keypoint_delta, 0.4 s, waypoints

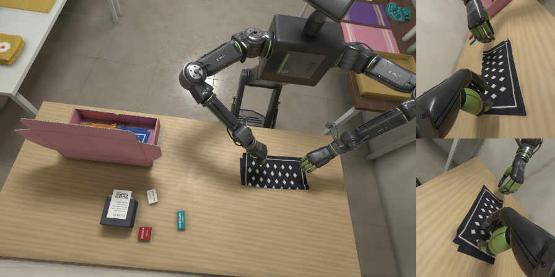R 315 994 385, -2 99 -11, 100 1 -10, 27, tips 15 26 124, 21 68 125, 4 68 125, -12 68 121, -28 70 110. L 571 998 357, -5 99 -12, 93 9 34, 20, tips 16 -31 123, 21 -66 125, 4 -67 125, -12 -68 121, -27 -70 109. Base. Camera 1082, 9 90 42, 100 -10 0

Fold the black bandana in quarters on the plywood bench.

R501515517502497488493498490t500501501i500499500m500500500r500501500l500500500 L504514520513498489497500499t500506501i500499501m500499501r500500500l500500500 B500500500
